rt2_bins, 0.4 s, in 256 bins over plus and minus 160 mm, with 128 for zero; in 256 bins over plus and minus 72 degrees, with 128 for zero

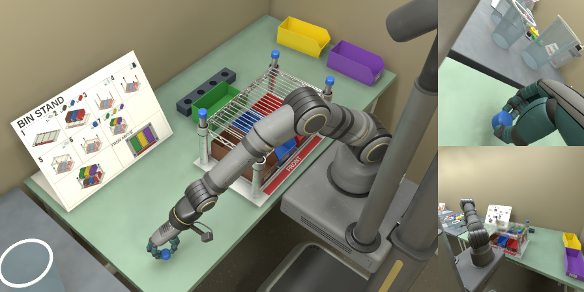R 308 506 43, 0 0 -100, 50 87 0, 19, tips 13 23 104, 18 55 105, 4 54 105. Base. Camera -201 884 1146, 44 -51 -74, -75 -66 1

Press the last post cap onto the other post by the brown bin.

0 125 111 196 128 128 139 241 128 131 126 128 127 127 128 128 128 128 128 128
